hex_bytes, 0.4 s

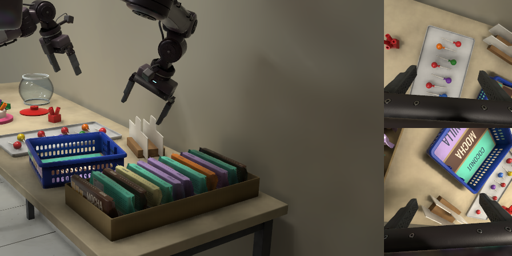R -128 376 1446, -40 89 22, -86 -45 25, 110. L -409 323 1731, 29 93 24, 74 -6 -67, 110. Base. Camera 564, 1 28 96, 100 -4 0

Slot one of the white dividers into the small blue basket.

577AD19B791095842B000800800800800800800000800800800
